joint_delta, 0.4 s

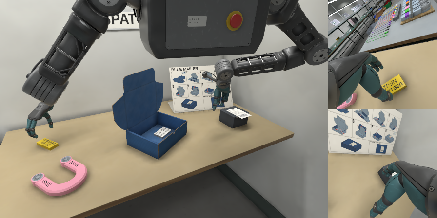R joints -7 63 -58 139 -4 -90 120, 234 -245 155, -6 14 -99, 69 -71 -14, 96, tips 15 -12 123, 24 106 124, 6 106 125, -10 41 66. L joints 1 41 -3 75 13 -101 129, 341 607 86, 0 1 -100, 72 -69 0, 74, tips 15 -2 125, 21 -91 126, 4 -91 125, -12 -91 122. Torso joints 533. Base. Camera -581 264 577, 87 -24 -43, -27 -96 0

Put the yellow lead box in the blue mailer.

Rt500500500i500500501m500500500r500500500 L514479487451486535508499t500500500i500500500m500500500r500500500 B500500500
